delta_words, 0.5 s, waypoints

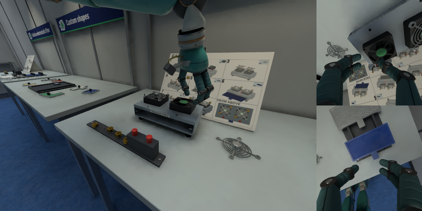R 424 57 -49, 20 96 17, 60 1 -80, 47, tips 0 -33 145, 12 31 146, -12 31 146. L 113 115 327, 23 94 24, -46 -12 88, 37, tips 0 28 145, 12 -26 147, -12 -26 146. Base. Head 32 25. Camera 251, 0 42 91, 100 0 0

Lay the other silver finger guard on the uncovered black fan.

R right 0 open 1t500500500i500500500m500500500 L right 109 down 67 near 88 tipnear 9 cw 30 tipleft 16 open 1t500500500i500500500m500500500 E500500
